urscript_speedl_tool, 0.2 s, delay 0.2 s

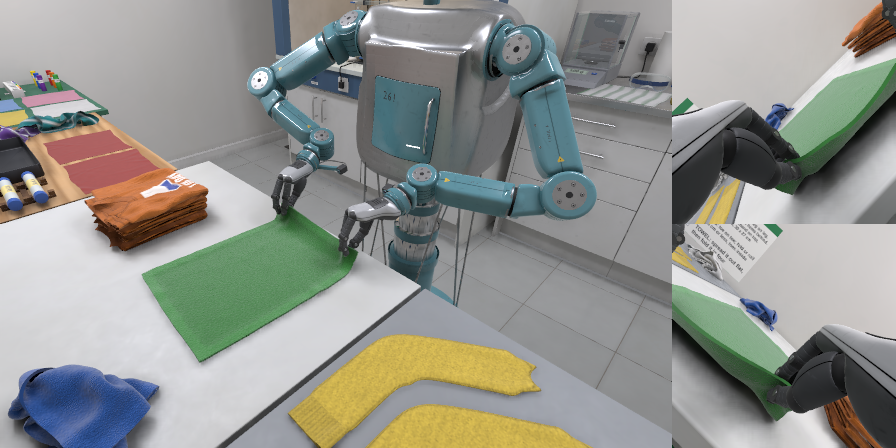R -134 499 846, -29 85 -43, -49 -52 -70, 0, tips 14 36 125, 21 50 125, 4 49 126. L 19 499 683, -44 86 -27, 73 52 44, 0, tips 14 -36 125, 22 -49 125, 4 -49 126. Base. Camera 1364, 0 54 84, 100 0 0

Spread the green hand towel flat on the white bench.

speedl(in_tool([0.008, -0.049, 0.002, 0.04, 0.00, -0.01]), a=5) # right
rq_move(255) # right
set_thumb([0.000, 0.000, 0.000]) # right
set_index([0.000, 0.000, 0.000]) # right
set_middle([0.000, 0.000, 0.000]) # right
speedl(in_tool([0.013, 0.052, 0.003, -0.03, 0.01, -0.02]), a=5) # left
rq_move(255) # left
set_thumb([0.000, 0.000, 0.000]) # left
set_index([0.000, 0.000, 0.000]) # left
set_middle([0.000, 0.000, 0.000]) # left
set_base([0.000, 0.000, 0.00])
